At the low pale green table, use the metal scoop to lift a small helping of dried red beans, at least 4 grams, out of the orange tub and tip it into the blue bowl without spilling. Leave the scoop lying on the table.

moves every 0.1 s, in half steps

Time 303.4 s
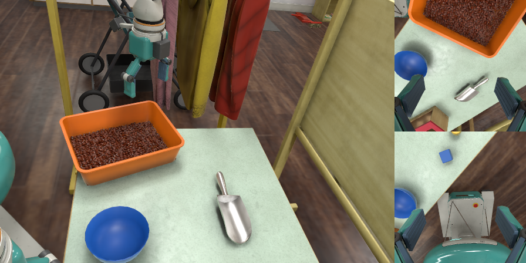C539 R460602282500600500440500420096e389546289 L483598407500600500560500580096e413523411

R500498500 L500498500500500500489
L508508499500504498500
L522526497502510498478
L540548495501518496500
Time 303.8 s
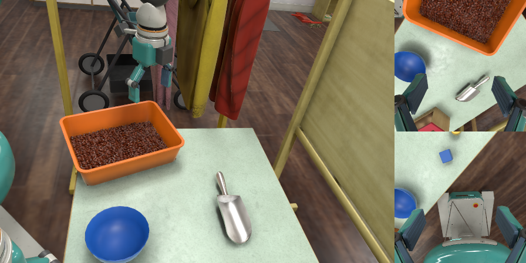C539 R460602282500600500440500420096e389546289 L486602406501600501564499577084e415524411

L559566491501524494474
L569576489503528492500
L571578487503530490488
L573576487503530490500
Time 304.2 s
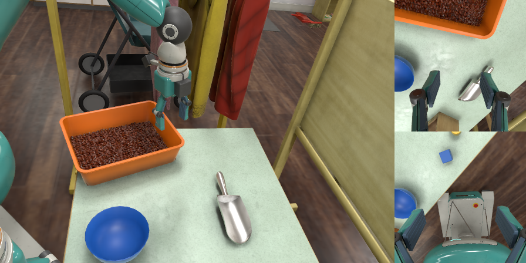C539 R460602282500600500440500420096e389546289 L501619403507600501579494562053e429531410

L575576485503528490483
L574574483503528492500
L574572483503528492484
L576572480503530490500
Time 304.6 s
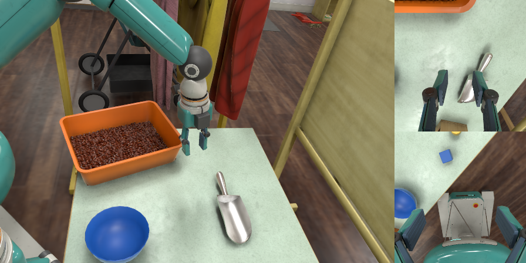C539 R460602282500600500440500420096e389546289 L515633400512599501588489546036e445542407

L578572478503528490500
L578570476503528490500
L576566476503528490500
L564554480503524492500
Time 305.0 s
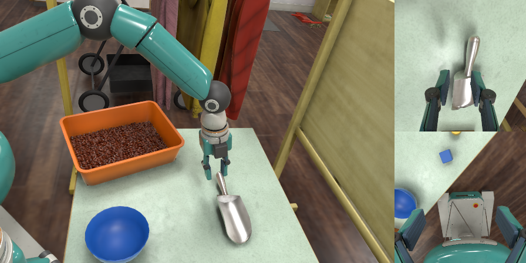C539 R461602282500600500440500420096e389546289 L533651394519598500595482524031e458558403

L546538484501516494500
L527520489501508496500
L510504497500504496500
hold
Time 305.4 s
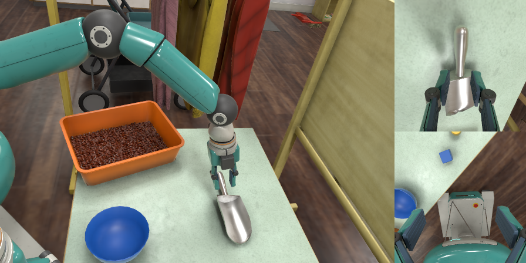C539 R461602282500600500440500420096e389546289 L538655392521598499596480518031e462566400

hold
hold
L500498500
L500500500
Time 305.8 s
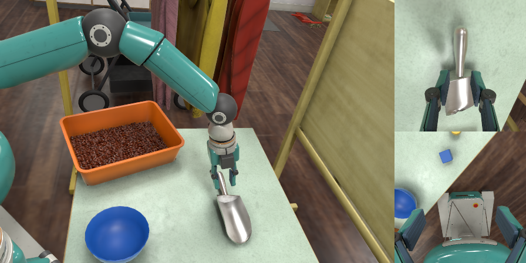C539 R461602282500600500440500420096e389546289 L538655392521598499596479518031e462565401

L504514500
L506530499
L508544499
L508546499
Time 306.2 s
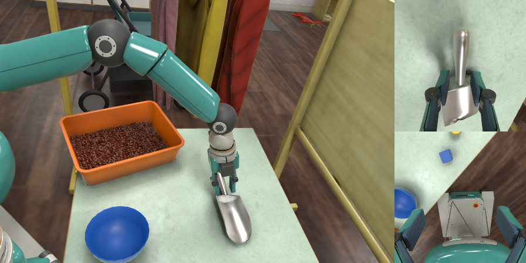C539 R461602282500600500440500420096e389546289 L540663392521598499596480518031e464570400

L508532499
L504516500
L502504502
hold
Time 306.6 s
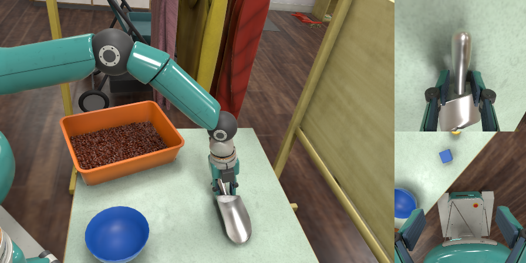C539 R461602282500600500440500420096e389546289 L541667392521598499596479518031e466574399

hold
L498498500500500500469
hold
hold
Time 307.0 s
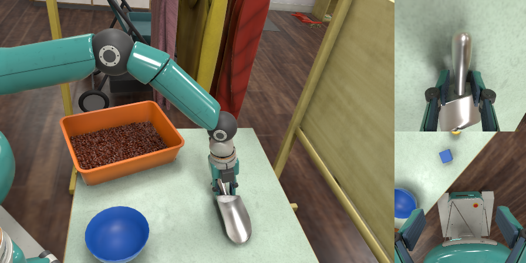C539 R461602282500600500440500420096e389546289 L541667392521598499596479518028e466575400

hold
hold
hold
hold
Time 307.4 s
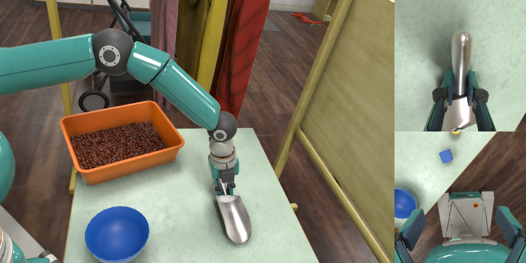C539 R461602282500600500440500420096e389546289 L541667392521598499596479518016e466574400

hold
hold
hold
hold
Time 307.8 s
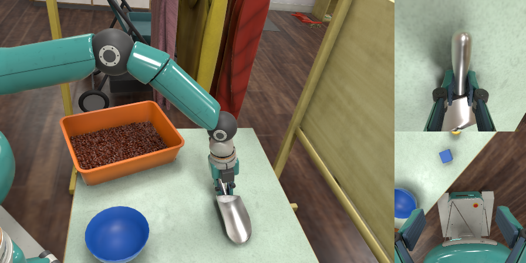C539 R461602282500600500440500420096e389546289 L541667392521598499596479518016e466574400

hold
L500494500
hold
hold
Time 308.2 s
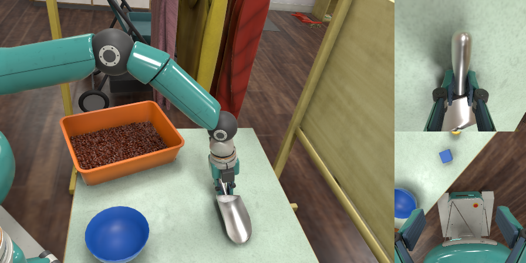C539 R461602282500600500440500420096e389546289 L541667392521598499596480518016e466574399

L498496500
hold
hold
L498480500
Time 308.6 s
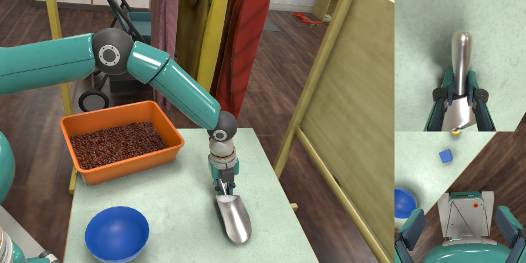C539 R461602282500600500440500420096e389546289 L541667391521598499596480518016e466574399

L498458502500500500500
L484436514503504508500
L460424531506512517500
L441420544509518523500
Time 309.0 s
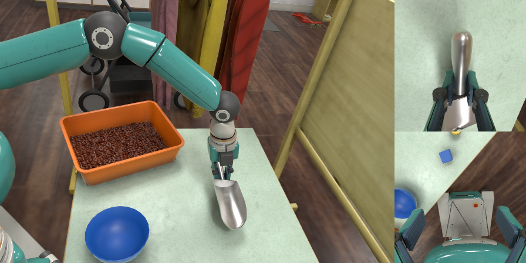C539 R461602282500600500440500420096e389546289 L535653396514599501598486512016e463567401

L432422551509520527500
L430430553512522529500
L430436553512522531500
L430446555512522531500
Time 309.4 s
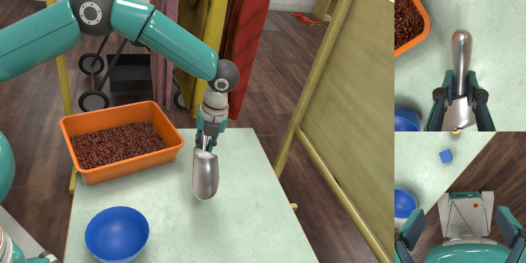C539 R461602282500600500440500420096e389546289 L521639407494599510600507496016e457557405

L431454557512522531500
L428466555512522531500
L428474555512522531500
L430482555512522529500
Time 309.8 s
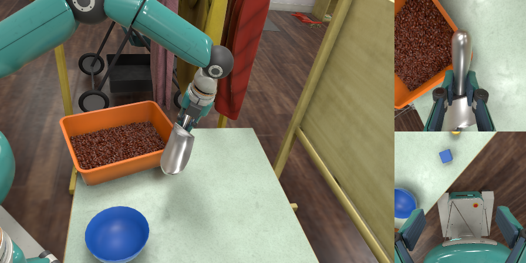C539 R461602282500600500440500420096e389546289 L508633418477595519595526483016e453552408

L430490553512522529500
L430496553512522531500
L432502553512522531500
L432508553512522531500
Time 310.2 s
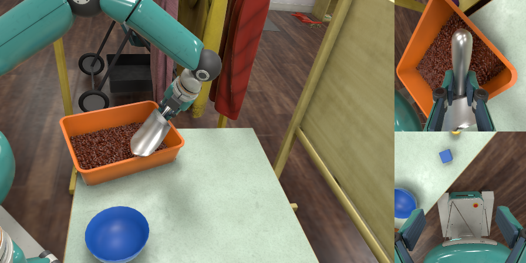C539 R461602282500600500440500420096e389546289 L493632430462587533583547471016e450550410

R498496500 L430516553512522529500
L430528553512522529500
L432536553512522529500
L434542551512522529500
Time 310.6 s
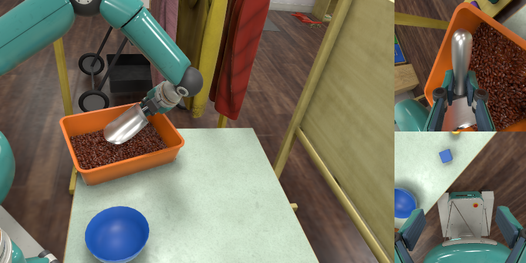C539 R460602282500600500440500420096e389546289 L477639443450572549563569463016e450551414

L432546549512522529500
L441540542511518523500
L457528530508512517500
L478514517503506510500
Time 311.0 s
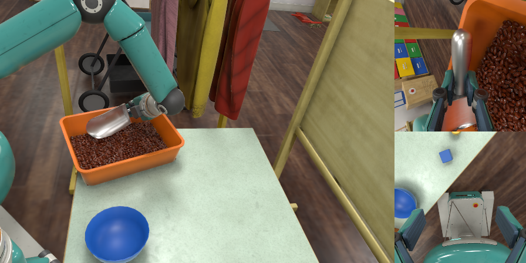C539 R460602282500600500440500420096e389546289 L466647451447559560547580462016e452556417

L491504507500502504500
hold
hold
L500498498
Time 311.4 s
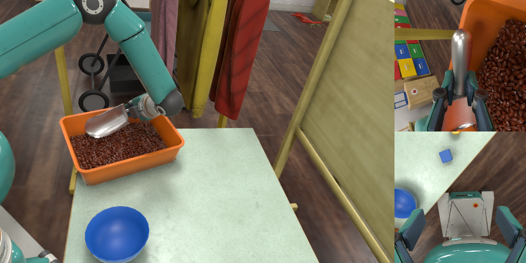C539 R460602282500600500440500420096e389546289 L465648451446559560546580462016e452556417

L500508500
L500520500
L500534500
L502540498
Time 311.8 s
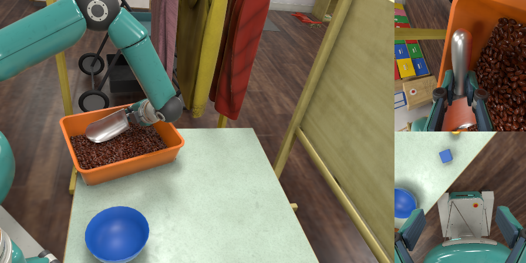C539 R460602282500600500440500420096e389546289 L465654451446559560546580462016e454559418

L511534489
L520522479
L525510475
L529502472
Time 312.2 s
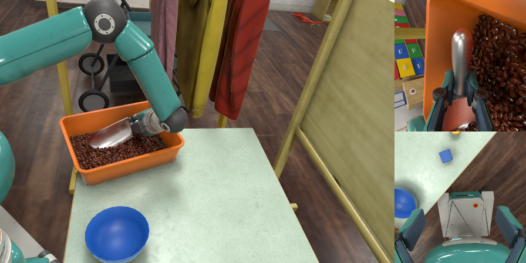C539 R460602282500600500440500420096e389546289 L469658447446559560545581462016e458565416

L531500470500500496500
L531500470497500494500
L525500477488502485500
L520500483479504476500
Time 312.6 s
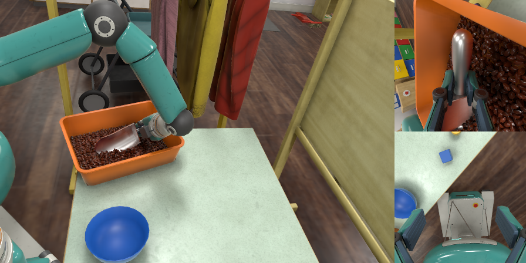C539 R460602282500600500440500420096e389546289 L475658441449563558548577458016e459565412

L514498486472504473500
L513496488473502475500
L509474491477502481500
L505450493482502488500
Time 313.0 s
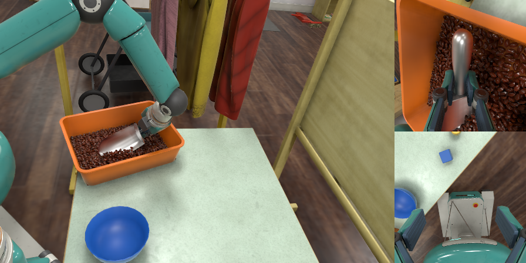C539 R460602282500600500440500420096e389546289 L478655439464582545559557442016e452555415

L502448498480502486500
L500460502473502481500
L499468504469502478500
L496470502469502478500
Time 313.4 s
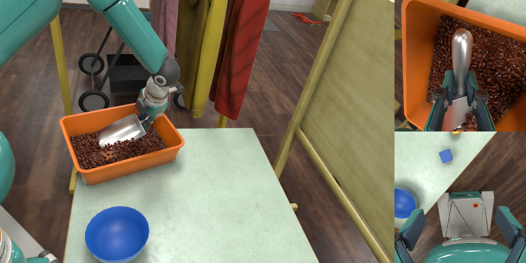C539 R460602282500600500440500420096e389546289 L478647439478593528564535432016e441543418

L496474502469502478500
L498476502469502478500
L498476500469502478500
L498476500471504479500
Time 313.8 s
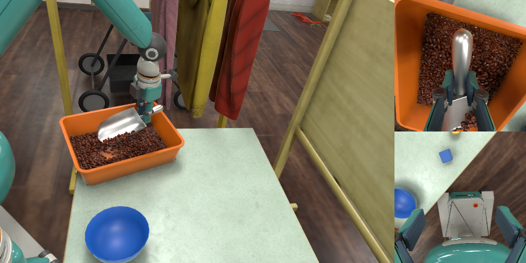C539 R460602282500600500440500420096e389546289 L477643439494600505567508426016e431536421

L498480502476504485500
L500486502484502488500
L500492500493500493500
hold
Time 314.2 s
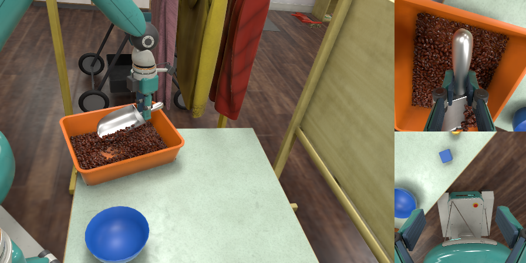C539 R460602282500600500440500420096e389546289 L477641439502600496566496425016e426534422

L498498500498500502500
hold
hold
hold
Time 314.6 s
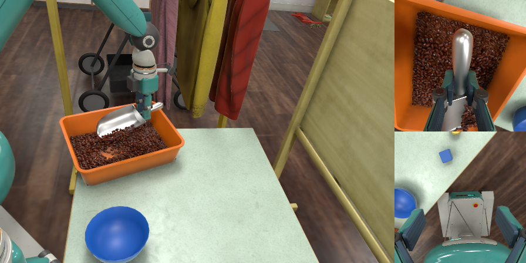C539 R460602282500600500440500420096e389546289 L477641439501600495566496425016e427534422

hold
L499496488500492500500
L497494474500484502500
L493494459500474502500
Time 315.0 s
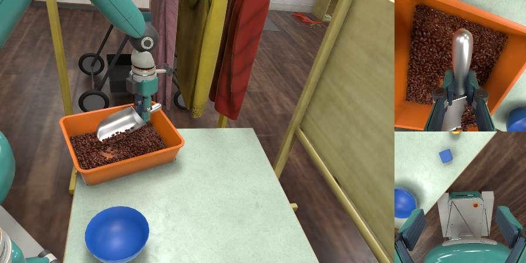C539 R460602282500600500440500420096e389546289 L477640435500600496572497431016e426534422

L487494447500466502500
L484494439498464502500
L484494437498464502500
L484496435498462502500
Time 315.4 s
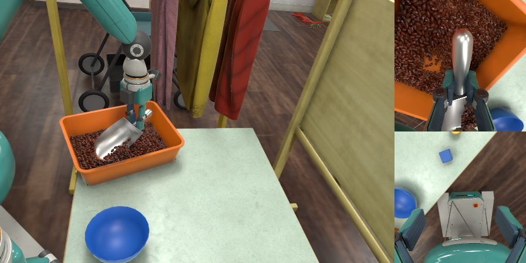C539 R460602282500600500440500420096e389546289 L474640424501600496586497450016e424530418

L481498432500462504500
L481500426500462504500
L480502424498462502500
L478506422498462502500
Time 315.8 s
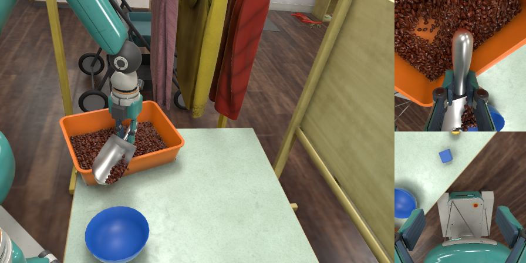C539 R460602282500600500440500420096e389546289 L469641406500600497598500479016e422528414

L478508418500462502500
L477512414500462502500
L477512412499462504500
L477512414497464510500
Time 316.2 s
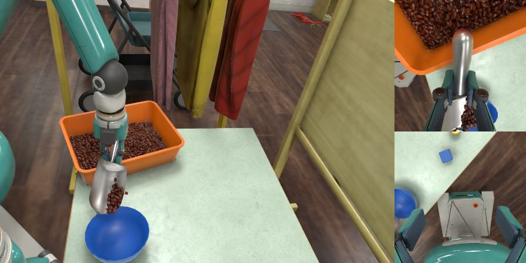C539 R460602282500600500440500420096e389546289 L464644388498600497600502507016e425528409

L480512418498466514500
L484510434497472523500
L488506451494480529500
L490502471490488533500
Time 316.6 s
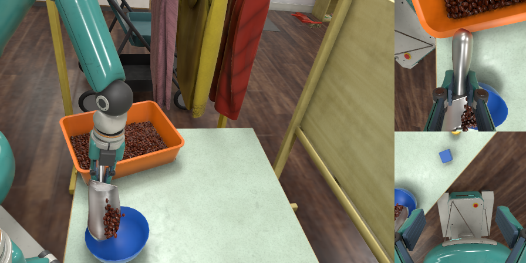C539 R460602282500600500440500420096e389546289 L461646375481598494595520525016e433532403

L494500487488494536500
L498498496488496536500
L498498500488498536500
L498498500488498536500
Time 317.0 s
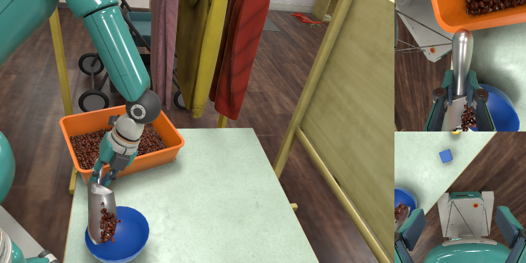C539 R460602282500600500440500420096e389546289 L460646374458590487587544525016e442539403

L500498500488498536500
L500496500488498536500
L500496500490498535500
L502496502490498535500
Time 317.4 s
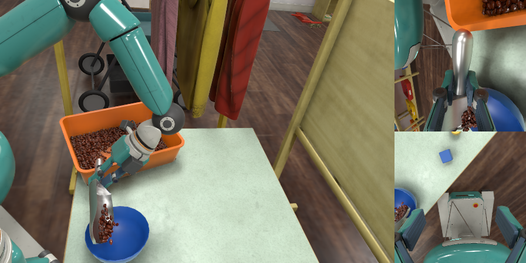C539 R460602282500600500440500420096e389546289 L460646374434572479569570521016e452549402

L504496501488498536500
L504496501488498536500
L504496501488498536500
L504494501488498536500
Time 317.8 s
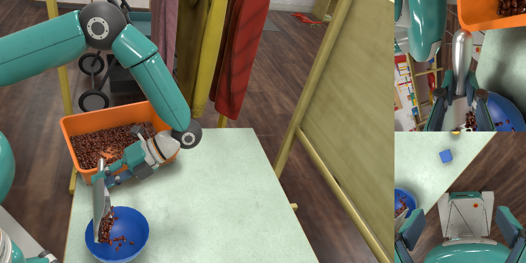C539 R460602282500600500440500420096e389546289 L462646374417549473547587516016e461563402

L504494501488498534500
L502496502491498525500
L500496502494498517500
L500496500497500508500
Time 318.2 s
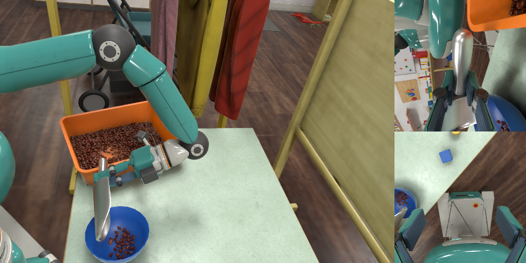C539 R460602282500600500440500420096e389546289 L462645374411533469531594511016e465573402

hold
hold
hold
hold
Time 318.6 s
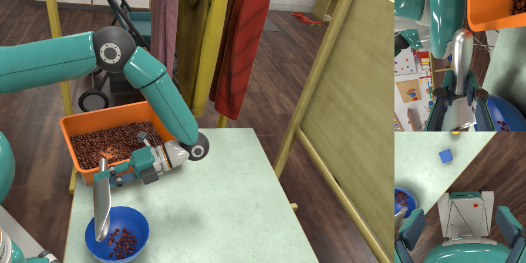C539 R460602282500600500440500420096e389546289 L462645374410532470531595511016e465574402

hold
hold
L500498504501500494500
L505498507502502484500
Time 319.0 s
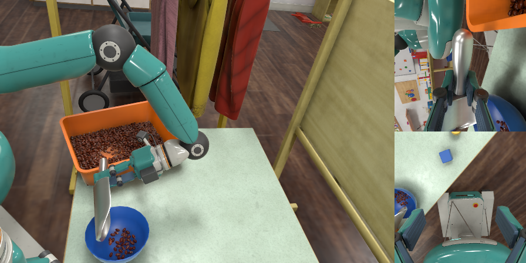C539 R460602282500600500440500420096e389546289 L462645374411534470532594511016e465573402

L510498513503504473500
L512500515504506467500
L512500517506506465500
L512498517506506465500
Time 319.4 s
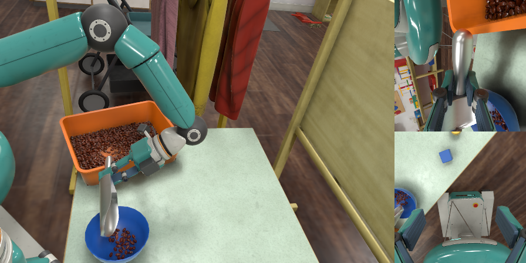C539 R460602282500600500440500420096e389546289 L465646378421557475555582513016e461564403

L514498516506506465500
L514498514505508463500
L514498514505508463500
L516498516504506465500
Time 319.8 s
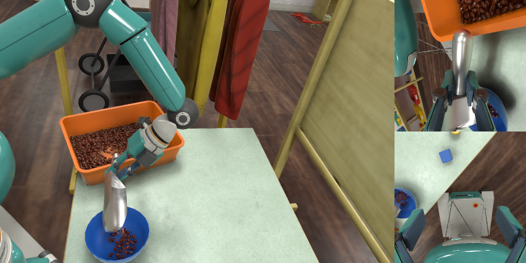C539 R460602282500600500440500420096e389546289 L468646381438577481576564512016e454553404

L516498516504506465500
L516500516504506465500
L514498516506506465500
L516498516506506465500
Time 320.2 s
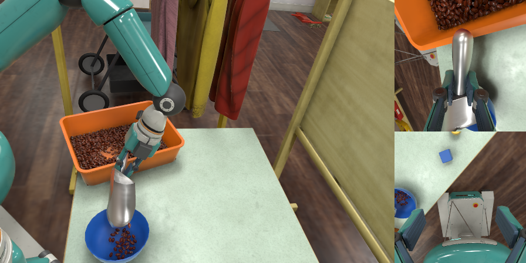C539 R460602282500600500440500420096e389546289 L472647384460591486590542510016e447544406

L520500516505506463500
L524502515503506463500
L538504513504506465500
L556510513506506465500
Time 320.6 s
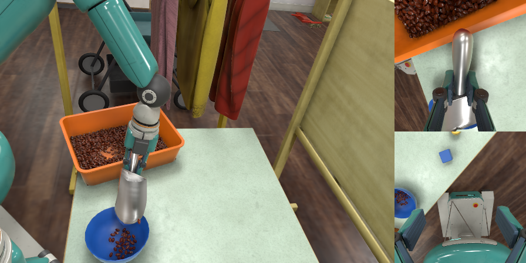C539 R460602282500600500440500420096e389546289 L479648387485598491599516506016e441539407

L578518512506506467500
L592522511504506469500
L600524510503504473500
L602526507503504477500
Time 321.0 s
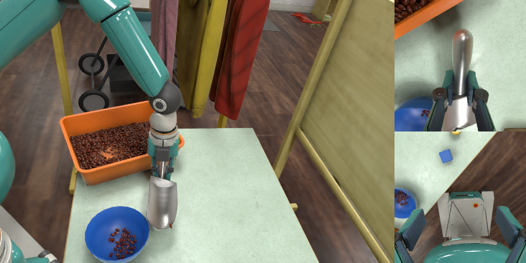C539 R460602282500600500440500420096e389546289 L499654389505600494600495502016e446543406

L601526506503504479500
L597528506502502482500
L577530505500502484500
L551534504501502490500
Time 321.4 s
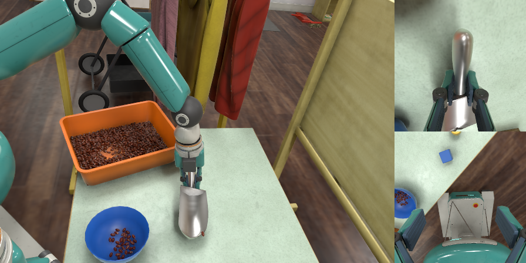C539 R460602282500600500440500420096e389546289 L518661389517598495599483500016e455554405

L525530503501500494500
L506524501
L500516500
L500508500
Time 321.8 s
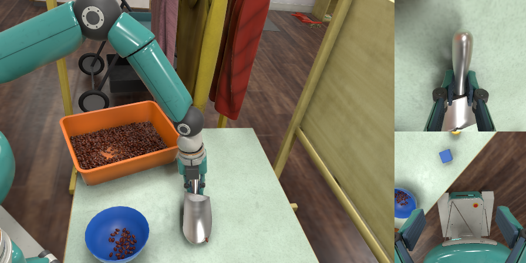C539 R460602282500600500440500420096e389546289 L520666390519598495598481500016e458559404

L500502500
L498498500
hold
hold
